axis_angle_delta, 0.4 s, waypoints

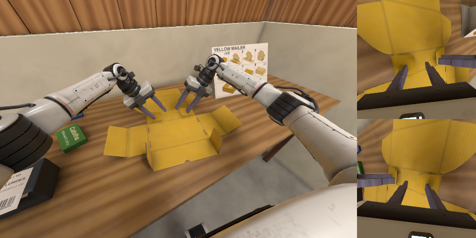R 617 -215 39, 12 49 -86, -6 -86 -50, 60. L 624 -85 39, 6 -50 -86, -6 -87 50, 60. Base. Head -19 43. Camera 148 -27 430, 69 -24 -68, -33 -94 0

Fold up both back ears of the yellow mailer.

right position: 0.0 -0.8 1.7; rotation: -0.99 -0.10 0.05 1.1; gripper: 6.0
left position: 0.3 2.1 3.0; rotation: 1.00 -0.01 0.01 3.5; gripper: 6.0
base: 0.0 0.0 0.0
